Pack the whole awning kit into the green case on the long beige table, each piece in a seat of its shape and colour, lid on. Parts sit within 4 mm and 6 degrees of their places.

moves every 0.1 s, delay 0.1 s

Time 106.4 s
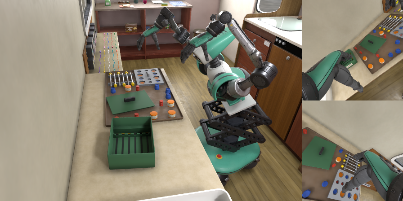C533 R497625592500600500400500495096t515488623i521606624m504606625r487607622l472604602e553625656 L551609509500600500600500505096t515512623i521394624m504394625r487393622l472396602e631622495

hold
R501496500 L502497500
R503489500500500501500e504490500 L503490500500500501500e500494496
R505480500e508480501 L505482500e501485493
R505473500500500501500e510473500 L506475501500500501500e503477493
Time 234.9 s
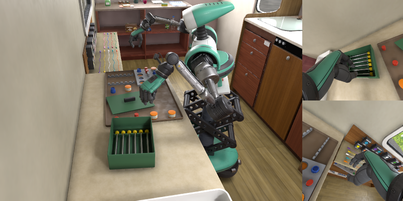C533 R472650671500600500400500500029t515525624i524569625m507569625r490540566l479539560e566626719 L501644466500600500586500550004t515467624i516439625m506457574r490460566l479461560e580654473

B478549555
B478550556
B478550556
B478549555
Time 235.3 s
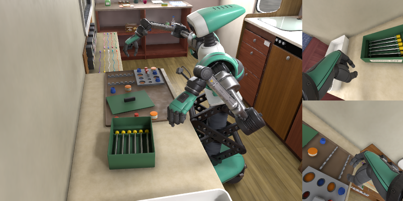C533 R466650625500600500401500483029t515525624i524569625m507569625r490540566l479539560e552626690 L529644428500600500577500564004t515467624i516439625m506457574r490460566l479461560e606654449

B478548554
B479546552
B480544549
B482541546
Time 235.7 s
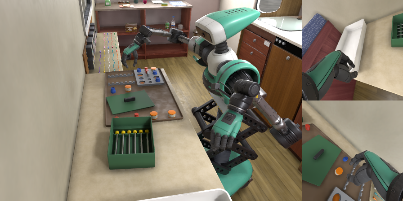C533 R469650581500600500405500467029t515525624i524569625m507569625r490540566l479539560e542626658 L563644397500600500565500576004t515467624i516439625m506457574r490460566l479461560e635654429

B484538542
B486533538
B487529533
B489525528
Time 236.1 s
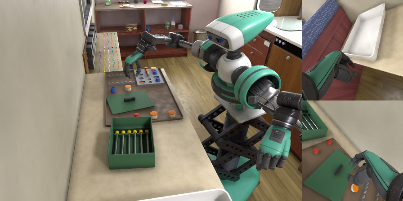C533 R475650548500600500410500456029t515525624i524569625m507569625r490540566l479539560e539626633 L592645377500600500555500583004t515467624i516439625m506457574r490460566l479461560e661654418

B492520522
B494515516
B496510510
hold
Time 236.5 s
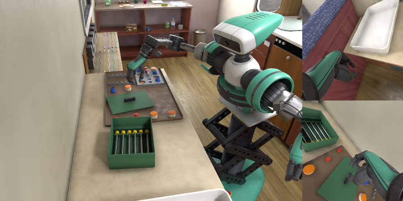C533 R480650532500600500413500451029t515525624i524569625m507569625r490540566l479539560e538626619 L607644369499600500550500586004t515467624i516439625m506457574r490460566l479461560e675654413

hold
hold
hold
hold
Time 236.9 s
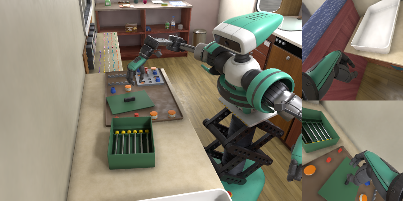C533 R480650532500600500413500450029t515525624i524569625m507569625r490540566l479539560e538626617 L607644369500600500550500587004t515467624i516439625m506457574r490460566l479461560e676654413

hold
hold
hold
R500506495500501500500
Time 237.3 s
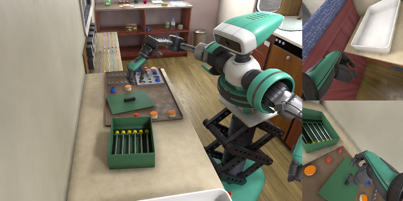C533 R480650532500600500413500450029t515525624i524569625m507569625r490540566l479539560e538626617 L607644369500600500550500587004t515467624i516439625m506457574r490460566l479461560e676654413

R500514487500502500500
R499523479500504500500
R499530472500505500500
R499534469500506500500
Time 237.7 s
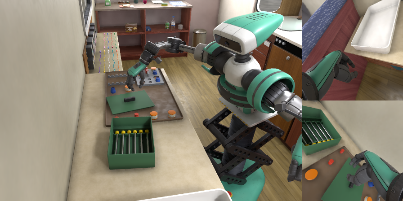C533 R480658525500600500411500454029t515525624i524569625m507569625r490540566l479539560e536628614 L607644369500600500550500587004t515467624i516439625m506457574r490460566l479461560e676654413

R499535469500506500500
R499535470500506500500
R499534472500506500500e488509477
R499527478500504501500
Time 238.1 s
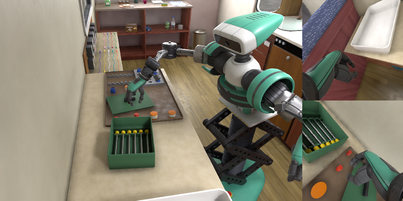C533 R480673512501600500407501462029t515525624i524569625m507569625r490540566l479539560e529633604 L607644369500600500550500587004t515467624i516439625m506457574r490460566l479461560e676654413

R500518486500502501500
R501510494499501500500
R500503498
hold
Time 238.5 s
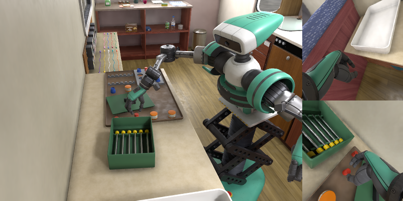C533 R480680507500600500406500465029t515525624i524569625m507569625r490540566l479539560e527636598 L607644369500600500550500587004t515467624i516439625m506457574r490460566l479461560e676654413

R500499500
R500500501
R502506501
R503513501t500501500i500497500m500498500
R502514500t500503500i500495500m500496500
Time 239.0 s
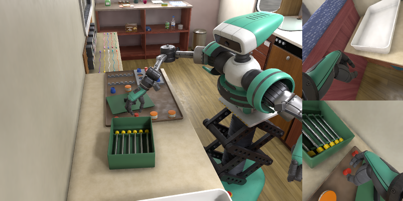C533 R480682507500600500406500465029t515525624i524569625m507569625r490540566l479539560e527636598 L607644369500600500550500587004t515467624i516439625m506457574r490460566l479461560e676654413

R500511500i500495500m500496500
R500507500t500503500i500495500m500496500
R500504500t500503500i500495500m500496500
R500502500i500495500m500496500
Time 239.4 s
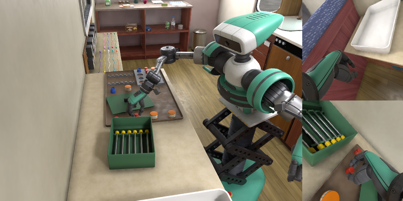C533 R480686507500600500406500465020t516528624i524563625m507564625r490540566l479539560e527638598 L607644369500600500550500587004t515467624i516439625m506457574r490460566l479461560e676654413

Rt499500500i500494500m500495500
Rt500498500i500500499m500495500
Rt500505499i499498499m500499499r500500499l500500499
R501499501t501512497i499497498m499499498r500500497l501500498
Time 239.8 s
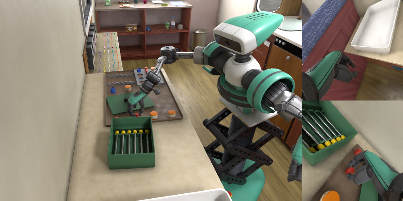C533 R480686507500600500406500465018t515526624i524560625m507559625r490540566l479539560e527638598 L607644369500600500550500587004t515467624i516439625m506457574r490460566l479461560e676654413

R501491505i499495499l501500497
R502482512t501509498m500497499r500500497
R505480527i499493498m500496499r500500497l501500497
R508483542r500500497
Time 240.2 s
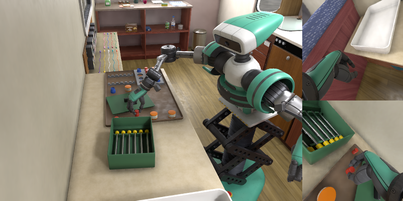C533 R480683509500600500406500465016t515530624i524560626m506561625r490540563l479539557e528637600 L607644369500600500550500587004t515467624i516439625m506457574r490460566l479461560e676654413

R509490551t501510498r500500497l500500498e527490543
R509497553t502512497m500496498r500500497l500500498e532491542
R510500553t502513497i498492498m500495498l500501498
R510499553r500501498l500501498
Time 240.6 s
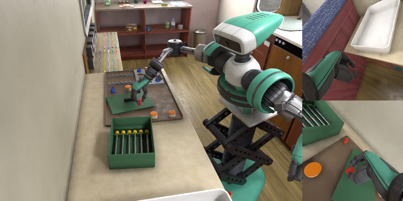C533 R484678532500600499406499465015t515530624i524560625m506560625r490539559l479539554e539634618 L607644369500600500550500587004t515467624i516439625m506457574r490460566l479461560e676654413

R510500553i498492497r500501498
R509500553l500501499
R509500553
R509499552t502513496r500501499l500501499
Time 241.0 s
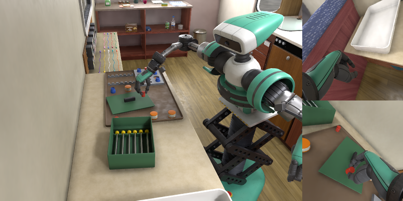C533 R489679556500600500406500465015t515530624i523560625m506560625r490540557l479540552e558630633 L607644369500600500550500587004t515467624i516439625m506457574r490460566l479461560e676654413

R510499552
R510500553e547493513
R509500553r499502499l500501500e544497509
R508500553
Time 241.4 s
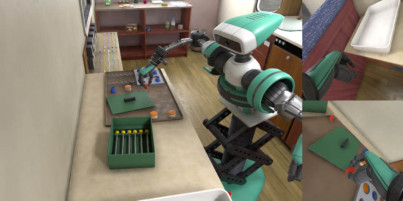C533 R493679579500600500406500465015t515530624i523560625m506560625r490541556l478541551e579626641 L607644369500600500550500587004t515467624i516439625m506457574r490460566l479461560e676654413

R509499553
R510500553501501500500
R509501552
R509503550e524503498
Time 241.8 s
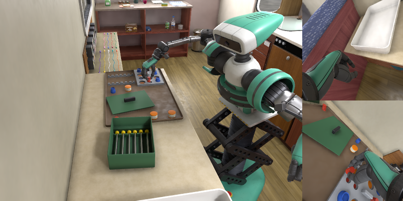C533 R497678602500600500406500466015t515530624i523560625m506560625r490543556l478542551e596624643 L607644369500600500550500587004t515467624i516439625m506457574r490460566l479461560e676654413

R507506539
R504509525
R502506512
hold
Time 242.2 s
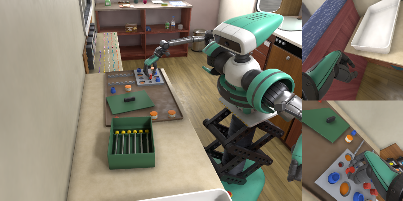C533 R499681616500600500406500466015t515530624i523560625m506560625r490543556l478542551e603625642 L607644369500600500550500587004t515467624i516439625m506457574r490460566l479461560e676654412

R500500500
hold
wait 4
R499500500
hold
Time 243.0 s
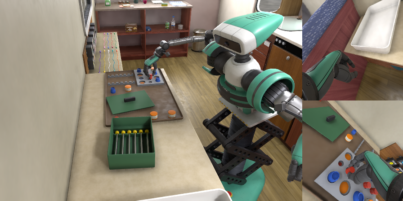C533 R500682617500600500406500466015t515530624i523560625m506560625r490543556l478542551e604625642 L607644369500600500550500587004t515467624i516439625m506457574r490460566l479461560e676654412

R500500500
hold
R499499500
R495499500
R494500500
hold
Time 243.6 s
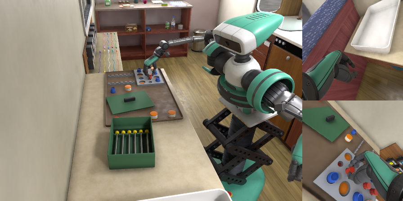C533 R498682617500600500406500466015t515530624i523560625m506560625r490543556l478542551e602625642 L607644369500600500550500587004t515467624i516439625m506457574r490460566l479461560e676654412

R499502499
R500505500
R500507500t501506499i499496499m500498500
R500507500t500499500i500499500m500499500
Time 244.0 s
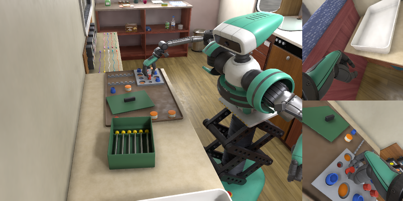C533 R498683616500600500406500466015t515530624i523560625m506560625r490543556l478542551e601625642 L607644369500600500550500587004t515467624i516439625m506457574r490460566l479461560e676654412

R500505500i500501500m500501500
R500503500t500499500i500502500m500502500
Rt500499500i500503500m500503500
Rt500498500i500503500m500503500
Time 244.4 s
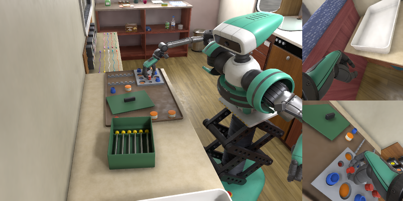C533 R497685616500600500406500466019t515528624i524562626m506562625r490543556l478542551e601625642 L607644369500600500550500587004t515467624i516439625m506457574r490460566l479461560e676654412

Rt500495500i500507500m500506500r500499504l501498502
Rt500497500l500499503
Rt500499500m500504500r500497504l501498505
R500494499r500499505l500499504
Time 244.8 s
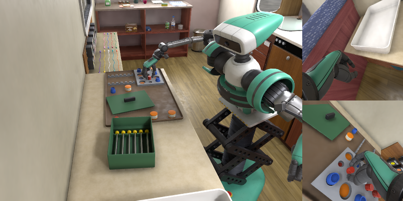C533 R497685616500600500406500466029t515524624i524568626m506568625r490542559l478541553e601625642 L607644369500600500550500587004t515467624i516439625m506457574r490460566l479461560e676654412

R499484496r500499505
R495478485r500501503l500500502
R488479468r500500502
R483485455r500500502l501500502
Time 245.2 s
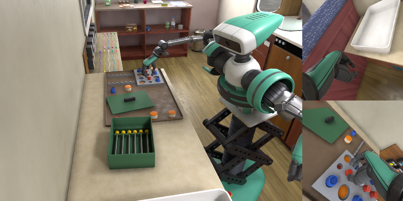C533 R497680614500600500406500466030t515524624i524569626m506569625r490540564l478540557e600625643 L607644369500600500550500587004t515467624i516439625m506457574r490460566l479461560e676654412

R481493449
R481499448
R481500448
R481500448
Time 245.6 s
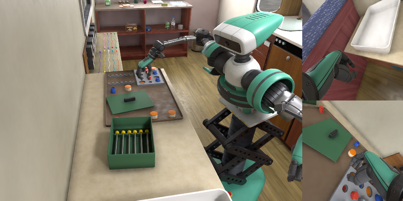C533 R489676593500600500406500466030t515525624i524569626m506569625r490540566l479540559e585625642 L607644369500600500550500587004t515467624i516439625m506457574r490460566l479461560e676654412

R481500448
R481499448
R481500448
R480500448e454508476
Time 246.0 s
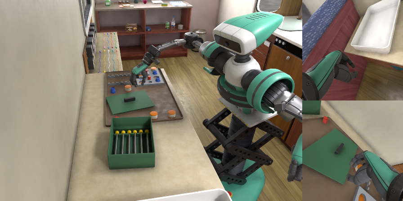C533 R480676570500600500406500466030t515525624i524569626m506569625r490540566l479540559e565629637 L607644369500600500550500587004t515467624i516439625m506457574r490460566l479461560e676654412

R481500448500499500500
R481498448
R481500449
R481500449
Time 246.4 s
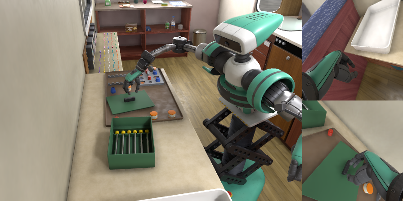C533 R472676547501600500406501465030t515525624i524569626m506569625r490540566l479540559e545632624 L607644369500600500550500587004t515467624i516439625m506457574r490460566l479461560e676654413

R481500448
R481499448e470501456
R481499449e474499454
R480500449e478500452
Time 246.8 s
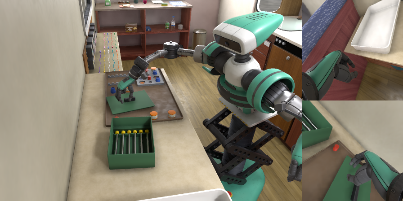C533 R463676524501600500406501465030t515525624i524569626m506569625r490540566l479540559e530634606 L607644369500600500550500587004t515467624i516439625m506457574r490460566l479461560e676654413

R481501449e482501450
R484504457e488503457
R488509470e494504470
R493509484e497503483
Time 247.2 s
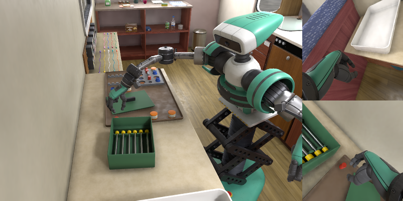C533 R456677503501600501406501465030t515525624i524569626m506569625r490540566l479540559e522635585 L607644368500600500550500587004t515467624i516439625m506457574r490460566l479461560e676654413

R497504495
hold
R500500501
hold
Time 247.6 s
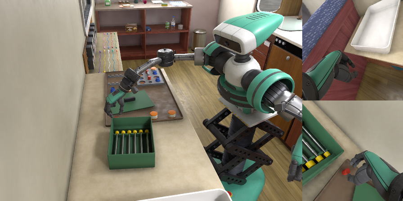C533 R454679499500600500406501465030t515525624i524569626m506569625r490540566l479540559e522635580 L607644369500600500550500587004t515467624i516439625m506457574r490460566l479461560e676654413

hold
R501507500
R502514499t500502500i500496500m500497500
R502515499t500505500i500494500m500495500
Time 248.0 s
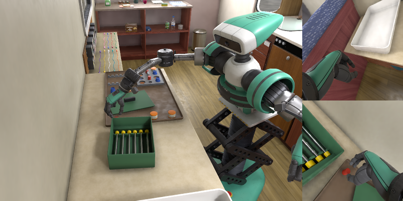C533 R454680499500600500406500465030t515525624i524569626m506569625r490540566l479540559e522636580 L607644369500600500550500587004t515467624i516439625m506457574r490460566l479461560e676654413

R501512499i500494500m500495500
R500507500t500504500i500494500m500495500
R500504500t500504500i500494500m500495500
Rt500499500m500495500
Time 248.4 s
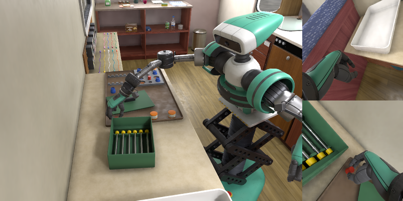C533 R454686498500600500406500465019t515529624i524563626m506564625r490540566l479540559e522638580 L607644369500600500550500587004t515467624i516439625m506457574r490460566l479461560e676654413

Rt500502499i500497499m500499499
Rt501509497i499496498m500498498r500500498l500500499
Rt502515496i499495498m500496498r500500497l500500497
R501499501t502515496i499494498m500495498r500500497
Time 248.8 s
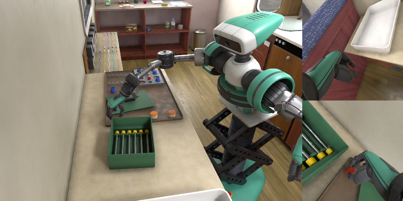C533 R454686498500600500406500465016t515529624i524560626m506561625r490540566l479540559e522638580 L607644369500600500550500587004t515467624i516439625m506457574r490460566l479461560e676654413

R501490502i499493498r500500497l501501498
R502479506m499494498r500500497l501501498
R508472518r500500497l501501498
R514472533r500500497l500500498e507488535
